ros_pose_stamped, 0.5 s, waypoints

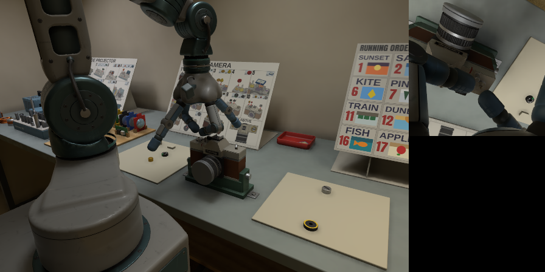R 380 50 122, 0 0 -100, 32 95 0, 12, tips 0 -16 128, 122 0 140, 0 16 128, -121 0 141. Base. Camera -90 -313 350, 75 56 -35, 59 -81 -3
pose: {position: {x: 0.3804, y: 0.0502, z: 0.1216}, orientation: {x: 0.161, y: 0.987, z: -0.001, w: 0.002}}
gripper: {position: 0.0122}
thumb: {thumb_x: 0.0000, thumb_y: -0.0156, thumb_z: 0.1279}
index: {index_x: 0.1217, index_y: 0.0000, index_z: 0.1402}
middle: {middle_x: 0.0000, middle_y: 0.0156, middle_z: 0.1280}
ring: {ring_x: -0.1206, ring_y: 0.0000, ring_z: 0.1408}
base: {forward: 0.0000, left: 0.0000, turn_left: 0.000}

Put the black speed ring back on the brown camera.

pose: {position: {x: 0.3802, y: 0.0500, z: 0.1692}, orientation: {x: 0.161, y: 0.987, z: -0.001, w: 0.001}}
gripper: {position: 0.0119}
thumb: {thumb_x: 0.0000, thumb_y: -0.0150, thumb_z: 0.1279}
index: {index_x: 0.1239, index_y: 0.0000, index_z: 0.1381}
middle: {middle_x: 0.0000, middle_y: 0.0153, middle_z: 0.1280}
ring: {ring_x: -0.1231, ring_y: 0.0000, ring_z: 0.1385}
base: {forward: -0.0001, left: 0.0000, turn_left: 0.000}
